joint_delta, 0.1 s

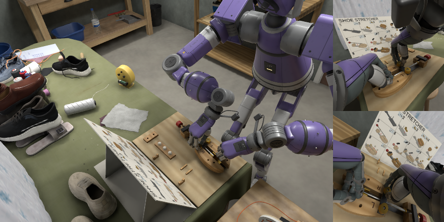R joints 89 28 -83 115 23 -101 98, 485 -51 800, 3 -1 -100, 95 -32 3, 9, tips 8 35 123, 24 58 125, 4 61 125, -10 40 59. L joints 56 45 -47 116 54 -45 30, 458 34 801, -11 -48 -87, -88 45 -14, 0, tips 15 -42 124, 22 -51 126, 4 -50 125, -11 -45 118. Torso joints 374. Base. Camera 1009 324 1595, -50 -53 -68, -67 74 -8

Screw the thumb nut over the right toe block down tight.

R500502503498501500501491t514529487i497489496m501484492r500500499 L496499497492505504495500t501496499i499504499m500500500r499494504 B500500500
